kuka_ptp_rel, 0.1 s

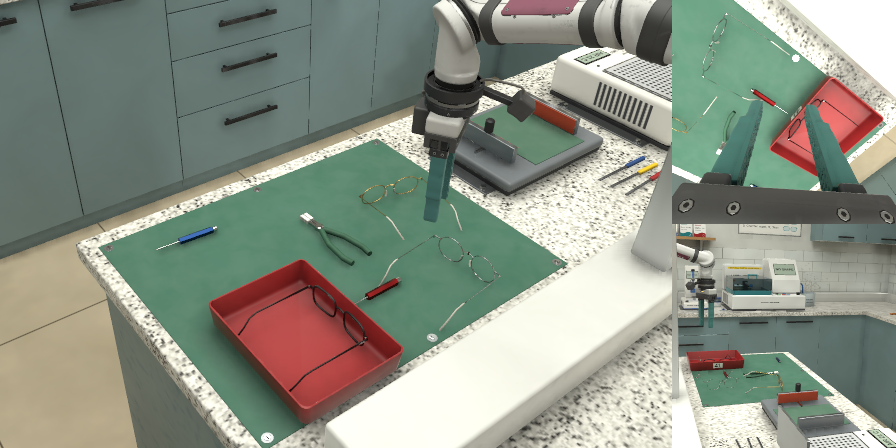R joints -5 33 75 -25 86 -51, 460 44 221, -1 0 -100, -52 86 0, 44. Camera -46 642 771, 60 -51 -61, -62 -78 4

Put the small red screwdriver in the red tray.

PTP_REL {A1 -0.05, A2 3.31, A3 -1.44, A4 0.92, A5 -2.50, A6 -6.86}
GRIP(33.2)
